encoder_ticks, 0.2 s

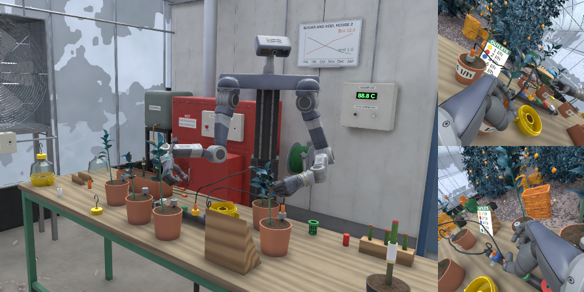R joints 28 22 23 73 55 -86 -15, 513 -333 187, 21 82 -54, 97 -25 -1, 13, tips 17 27 107, 18 67 108, 6 43 74, -10 40 66, -22 39 60. L joints 71 21 -84 80 98 -51 -10, 469 39 178, -16 -93 -32, -99 17 -1, 0, tips 18 -38 104, 19 -52 107, 7 -45 63, -10 -42 56, -22 -42 51. Torso joints 763. Base. Camera 1996 62 624, -97 -16 -18, -17 99 3
2366,2301,2315,2877,2679,1068,1877,13,17,27,107,18,67,108,6,43,74,-10,40,66,-22,39,60,2853,2284,1093,2953,3164,1472,1937,0,18,-38,104,19,-52,107,7,-45,63,-10,-42,56,-22,-42,51,763,0,0,2048

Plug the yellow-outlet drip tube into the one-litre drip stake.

2366,2302,2315,2877,2678,1068,1878,13,17,27,107,18,67,108,6,43,74,-10,40,66,-21,39,59,2847,2283,1096,2941,3166,1472,1928,0,22,-62,88,25,-29,88,7,-45,62,-11,-43,56,-21,-41,51,762,0,0,2048
